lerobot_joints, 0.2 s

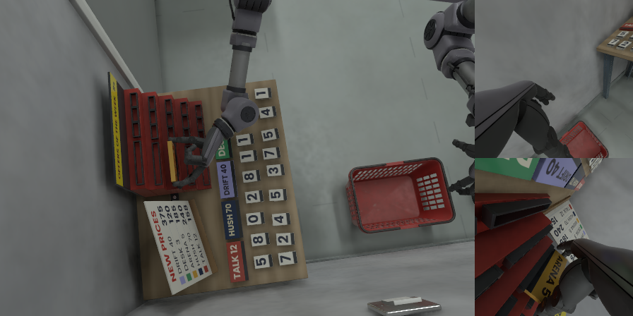R joints -19 14 82 -105 -45 33, 390 -463 126, 23 -97 6, 97 23 -10, 96, tips 14 1 126, 28 128 112, 5 121 122, -11 33 67, -26 32 63. L joints -12 -3 138 -2 -99 5, 334 257 187, -17 -8 -98, -98 -10 18, 96, tips 15 12 123, 26 -105 124, 5 -106 125, -16 -106 122, -40 -102 103. Torso joints 541. Base. Camera 590 -263 1101, -22 -3 -98, -13 99 0
{"right_j1.pos": -19.3, "right_j2.pos": 14.4, "right_j3.pos": 81.9, "right_j4.pos": -104.7, "right_j5.pos": -44.6, "right_j6.pos": 32.7, "right_grip.pos": 100, "right_thumb_x.pos": 13.6, "right_thumb_y.pos": 1.4, "right_thumb_z.pos": 125.5, "right_index_x.pos": 28.4, "right_index_y.pos": 127.7, "right_index_z.pos": 112.3, "right_middle_x.pos": 5.0, "right_middle_y.pos": 121.5, "right_middle_z.pos": 122.0, "right_ring_x.pos": -10.6, "right_ring_y.pos": 32.7, "right_ring_z.pos": 67.3, "right_little_x.pos": -25.7, "right_little_y.pos": 31.5, "right_little_z.pos": 62.7, "left_j1.pos": -12.0, "left_j2.pos": -3.4, "left_j3.pos": 138.0, "left_j4.pos": -2.4, "left_j5.pos": -99.0, "left_j6.pos": 5.0, "left_grip.pos": 100, "left_thumb_x.pos": 15.0, "left_thumb_y.pos": 12.0, "left_thumb_z.pos": 123.1, "left_index_x.pos": 25.9, "left_index_y.pos": -105.4, "left_index_z.pos": 124.4, "left_middle_x.pos": 5.0, "left_middle_y.pos": -106.2, "left_middle_z.pos": 125.3, "left_ring_x.pos": -16.1, "left_ring_y.pos": -106.3, "left_ring_z.pos": 121.7, "left_little_x.pos": -39.7, "left_little_y.pos": -102.0, "left_little_z.pos": 103.2, "t1.pos": 540.8, "forward.pos": 0.0, "left.pos": 0.0, "turn_left.pos": 0.0}

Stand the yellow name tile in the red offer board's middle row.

{"right_j1.pos": -19.1, "right_j2.pos": 14.4, "right_j3.pos": 80.3, "right_j4.pos": -106.8, "right_j5.pos": -45.4, "right_j6.pos": 35.8, "right_grip.pos": 97, "right_thumb_x.pos": 13.7, "right_thumb_y.pos": 13.8, "right_thumb_z.pos": 126.3, "right_index_x.pos": 28.8, "right_index_y.pos": 128.0, "right_index_z.pos": 112.7, "right_middle_x.pos": 5.0, "right_middle_y.pos": 109.6, "right_middle_z.pos": 125.7, "right_ring_x.pos": -10.4, "right_ring_y.pos": 32.7, "right_ring_z.pos": 67.7, "right_little_x.pos": -25.3, "right_little_y.pos": 31.7, "right_little_z.pos": 62.7, "left_j1.pos": -12.0, "left_j2.pos": -3.4, "left_j3.pos": 138.0, "left_j4.pos": -2.4, "left_j5.pos": -99.0, "left_j6.pos": 5.0, "left_grip.pos": 100, "left_thumb_x.pos": 15.0, "left_thumb_y.pos": 12.0, "left_thumb_z.pos": 123.1, "left_index_x.pos": 25.9, "left_index_y.pos": -105.4, "left_index_z.pos": 124.4, "left_middle_x.pos": 5.0, "left_middle_y.pos": -106.2, "left_middle_z.pos": 125.3, "left_ring_x.pos": -16.1, "left_ring_y.pos": -106.3, "left_ring_z.pos": 121.7, "left_little_x.pos": -39.7, "left_little_y.pos": -102.0, "left_little_z.pos": 103.2, "t1.pos": 540.8, "forward.pos": 0.0, "left.pos": 0.0, "turn_left.pos": 0.0}
